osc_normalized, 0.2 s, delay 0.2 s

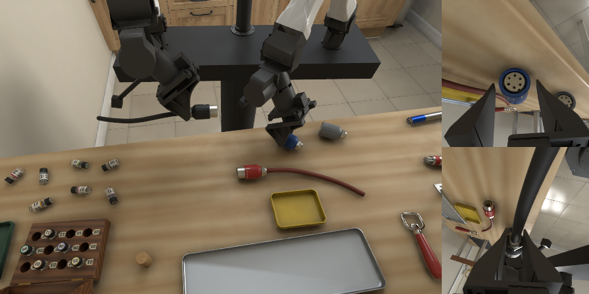R 429 -172 915, 12 60 -79, -97 -9 -22, 23. L 418 90 805, 43 44 -78, -82 55 -14, 60. Camera 833 -88 1344, -58 0 -82, 1 100 -1

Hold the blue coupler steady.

[0.000, 0.000, 0.000, 0.000, 0.000, 0.000, 0.65, 0.030, 0.036, -0.008, -0.302, 0.373, -0.026, -0.61]
